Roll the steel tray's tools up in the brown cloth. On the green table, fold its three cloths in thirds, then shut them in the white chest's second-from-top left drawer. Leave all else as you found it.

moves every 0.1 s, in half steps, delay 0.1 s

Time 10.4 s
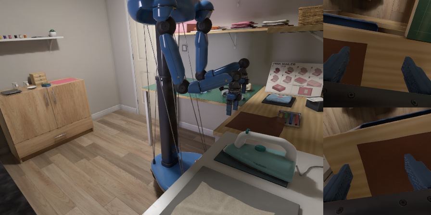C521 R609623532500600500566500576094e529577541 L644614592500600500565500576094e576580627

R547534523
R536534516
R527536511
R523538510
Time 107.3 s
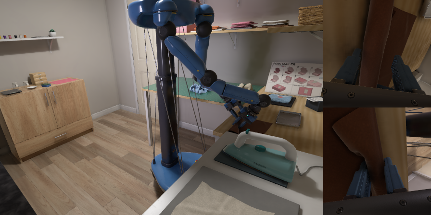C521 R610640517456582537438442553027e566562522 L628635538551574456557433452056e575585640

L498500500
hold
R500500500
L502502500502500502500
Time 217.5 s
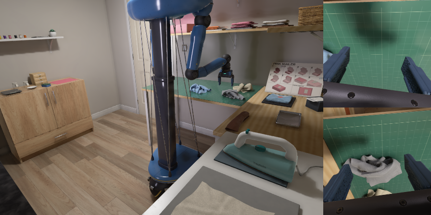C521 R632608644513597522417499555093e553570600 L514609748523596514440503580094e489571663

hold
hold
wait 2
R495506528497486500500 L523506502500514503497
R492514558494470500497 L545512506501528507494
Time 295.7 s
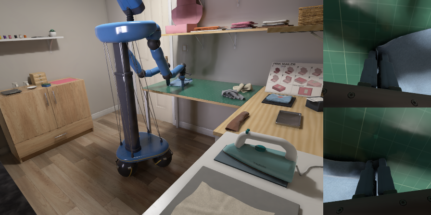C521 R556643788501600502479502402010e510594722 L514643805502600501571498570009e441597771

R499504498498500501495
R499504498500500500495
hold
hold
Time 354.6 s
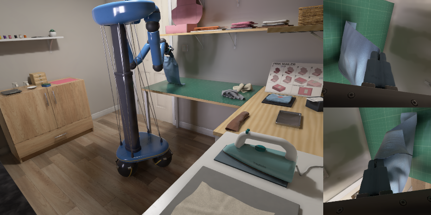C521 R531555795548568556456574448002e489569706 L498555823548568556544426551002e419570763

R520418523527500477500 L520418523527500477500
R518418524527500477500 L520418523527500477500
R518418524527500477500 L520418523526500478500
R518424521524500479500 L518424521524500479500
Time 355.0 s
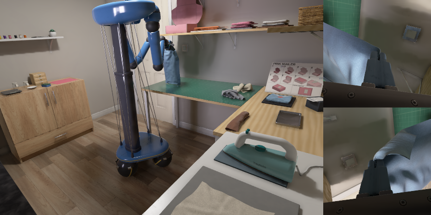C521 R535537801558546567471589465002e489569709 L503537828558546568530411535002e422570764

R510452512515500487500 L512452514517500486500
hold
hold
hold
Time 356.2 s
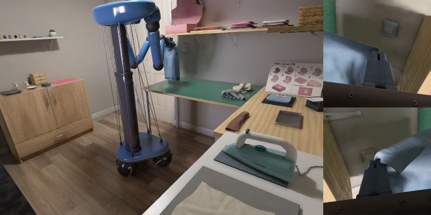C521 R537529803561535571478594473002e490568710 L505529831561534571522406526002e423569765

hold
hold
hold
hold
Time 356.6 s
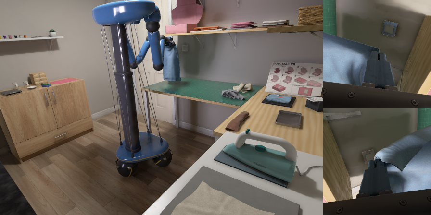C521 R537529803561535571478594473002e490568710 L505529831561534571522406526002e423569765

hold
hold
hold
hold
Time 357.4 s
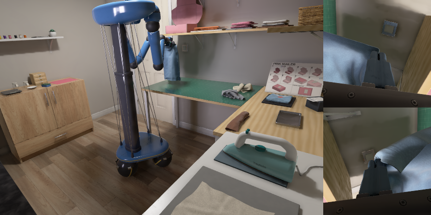C521 R537529803561535571478594473002e490568710 L505529831561534571522406526002e423569765

R524504498503500497500 L524504498503500497500
R550510497506500495500 L548510498505500496500
R561514497507500496500 L560514499506500495500
R561514497506500495500 L561514497506500495500
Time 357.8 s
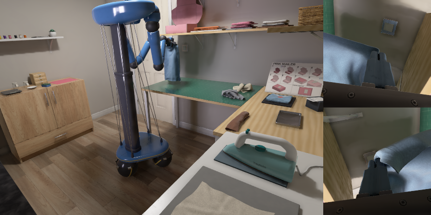C521 R544530803562531572480595476002e492569707 L512531831562531572520405524002e425569764

R560512496506500495500 L558512497506500495500
R557512496506500495500 L554512498506500495500
R556512497506500495500 L554512498506500495500
R557514499506500495500 L556512497506500495500
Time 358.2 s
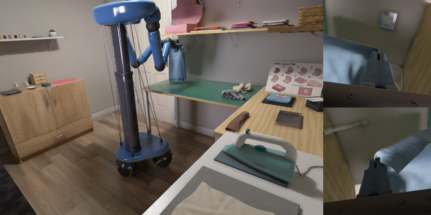C521 R556533803562527573483596480002e494569704 L523533830562527573517404520002e429568764

R558512497506500495500 L557512499505500496500
R558510497506500495500 L558510500505500496500
R561508500 L561510500505502496500
R562508502 L561508500
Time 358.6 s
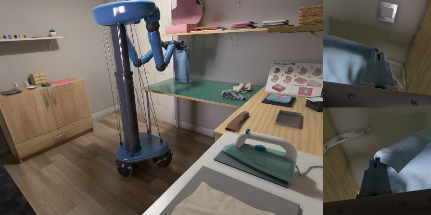C521 R569536802563521575486598484002e496569703 L536536830563522575514402516002e435566765

R562506505502500499500 L561506503
R562504505 L562504505502500499500
R562504505 L562504505
R562506505502502499500 L562504505
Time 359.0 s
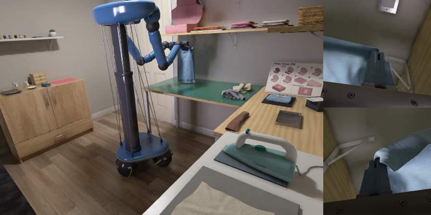C521 R583537803563520575487598485002e502568706 L550538831564520575513402515002e444561766

R564504503 L562504505502500499500
R561504503502500499500 L561504503
R561504503 L561506503
R562504505502500499500 L564504503
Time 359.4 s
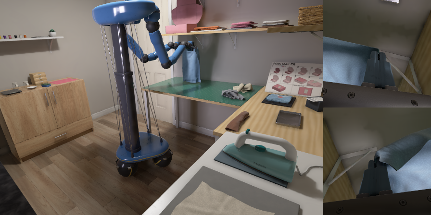C521 R598539804564519575488598486002e511564711 L566539832564518575512402514002e457553768

R562504505 L564504503502500499500
R559504504502500499500 L556504504
R535502501 L534502503
R510500499 L510500499
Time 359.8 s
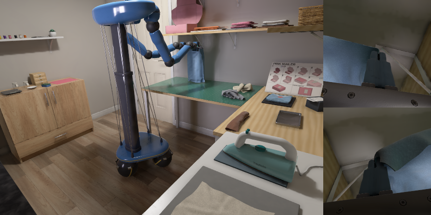C521 R611540805564518575489598487002e518561713 L578540833563518575511402513002e464546770

hold
R492498497 L492500497
R483516486494500505500 L483516486495500504500
R475534474488500510500 L475534474489500509500
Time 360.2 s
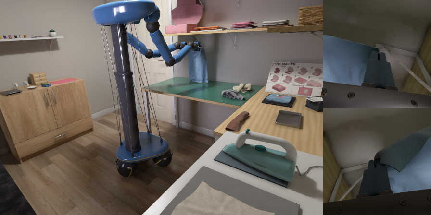C521 R612540805564517575489598487002e518560713 L579540833564518575511402513002e465545770

R470542468486500512500 L471540467486500512500
R468542466488500510500 L468542466486500512500
R468542466486500512500 L467542468486500512500
R467542468486500512500 L467542468486500512500
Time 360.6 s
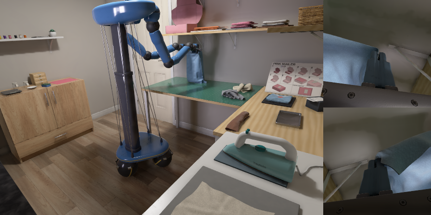C521 R606549799562529573481596478002e513564709 L573549827562530573519404522002e460550767

R467542468486500512500 L467542468486500512500
R467546468486500512500 L467544468486500512500
R467550468485500513500 L467550468486500512500
R467554468485500513500 L467556468485500513500
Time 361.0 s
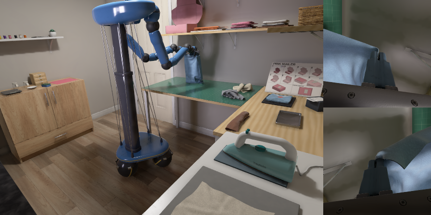C521 R598559792559542569473591468002e508567704 L565559819559542569527409532002e455555764

R465558469486500512500 L467558468485500513500
R464560468486500512500 L465558469486500512500
R464558468486500512500 L465560469486500512500
R467556471486500512500 L467556471486500512500
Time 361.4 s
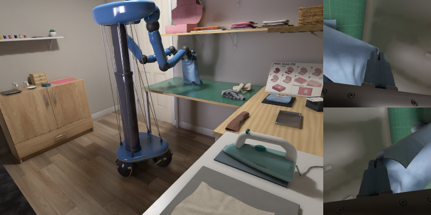C521 R590573783554556563463583457002e501570698 L557573811554556563537417543002e448560761

R480534483 L479534481
R493510495497500503500
R500500500 L500500500498500501500
L501500502
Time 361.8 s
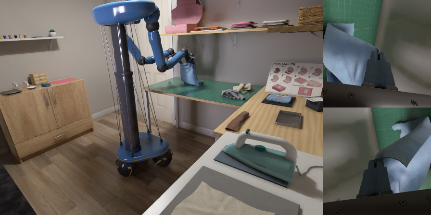C521 R586579780551561560460579453002e499570696 L553579808551561560540421546002e446561761

hold
hold
hold
R499498498 L497498500
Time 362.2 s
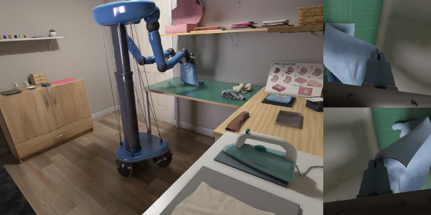C521 R586579780551561560460579453002e499570696 L554579808551562560540421547002e446561761

R499496498
hold
L500498500
hold
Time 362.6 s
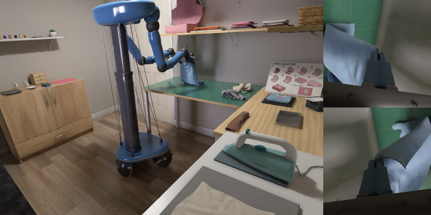C521 R586579780551561560460579453002e499570696 L553579808551562560540421547002e446561761

hold
R483526486493500504500 L484526485494500505500
R468552472487500509500 L468552472488500510500
R463560466486500512500 L463560469486500512500
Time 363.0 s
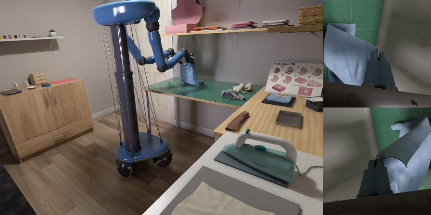C521 R584583778550565558458576451002e496571694 L551583806549565558542424549002e444562760

R463558466485500513500 L464558468486500512500
R464560468485500513500 L464558465486500512500
R465560469486500512500 L464560468486500512500
R464560468486500512500 L464560468485500513500
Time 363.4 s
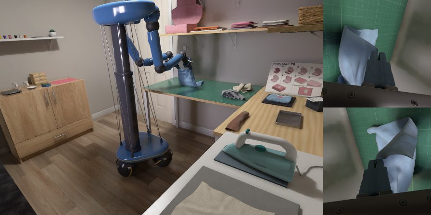C521 R577594772544574551452568444002e493572691 L544594800544573552548432556002e440564759

R464558468485500513500 L464560468485500513500
R463560466485500513500 L464558468486500512500
R463560466486500512500 L464558468486500512500
R464556468486500512500 L464556468486500512500
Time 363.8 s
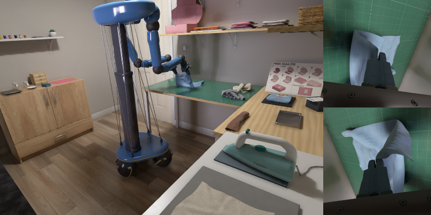C521 R569608765537582543447557437002e488572687 L536608793537582543554443562002e435566758

R463552469486500512500 L461554467485500513500
R458548470485500513500 L458550470483500514500
R457544471483500514500 L457542471483500514500
R455540473482500516500 L455538473483500514500
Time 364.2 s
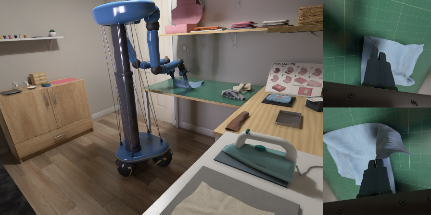C521 R559621757528590532441543431002e484572683 L526621785527591532559458569002e430568757

R455536473482500516500 L454538474482500516500
R455534473482500516500 L455536473482500516500
R455536473482500516500 L454536471483500514500
R454534474482500516500 L452534475483500514500
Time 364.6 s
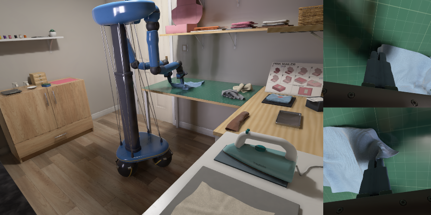C521 R550628751518596521438528427002e483572683 L518628779518596521563472573002e428569757

R454530477483500514500 L453530480483500514500
R453524485488500510500 L453524485486500512500
R451518492492500507500 L452518494491500508500
R451512498494500505500 L453512498494500505500
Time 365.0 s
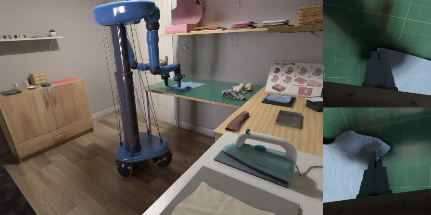C521 R540635747509599509436513425002e482572681 L507635775508599510565487575002e423570757

R452510502495500507500 L450510501494500505500
R452510502495500507500 L452510502494500505500
R453510504494500505500 L454508505494500505500
R454506508495500504500 L453506509495500504500
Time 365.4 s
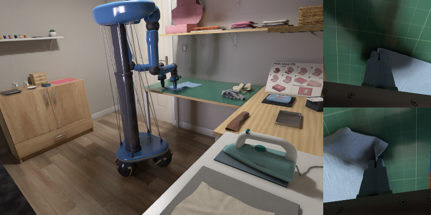C521 R529638747505600505435507424002e481572679 L497638775505600505565493576002e416571756

R455502512495500504500 L454504511497498503500
R455500515 L454502514497500503500
R453500516498500504500 L453500516497500505500
R453500516497500505500 L455500518497500505500
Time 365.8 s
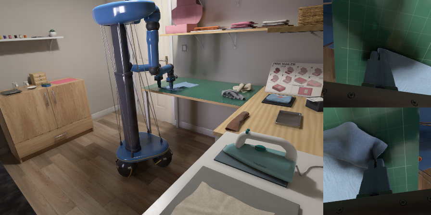C521 R518639750502600502435503424002e481572677 L485639778502600502565497576002e407572755

R456500517495500504500 L456500517497500503500
R455498518497500503500 L453500516497500503500
R453498516498500504500 L456498517497500503500
R455500515497500505500 L455500515495500504500
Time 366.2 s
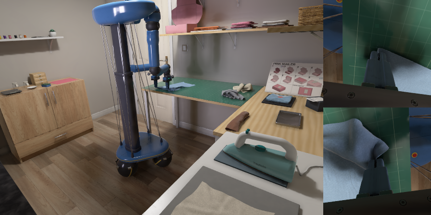C521 R509639753500600499435500424002e482572678 L476639781500600499565500576002e402572754

R455500515495500504500 L453500516
R456500517495500504500 L453500516498500504500
R458500515 L458500515497500505500
R474500509 L474500509
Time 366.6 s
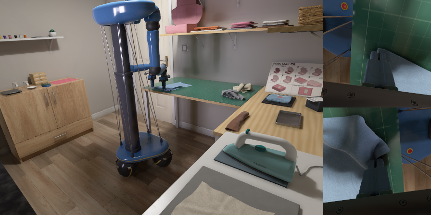C521 R498639757497600496435495424002e484572681 L465639785497600496565505576002e396572750

hold
hold
hold
hold
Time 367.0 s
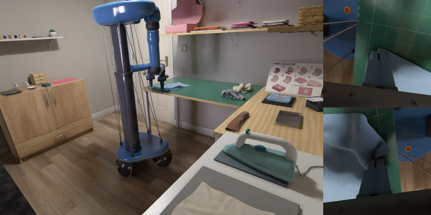C521 R496639758497600496435495424002e484572682 L463639786496600496565506576002e395572750

hold
L501500502
R500500500
hold
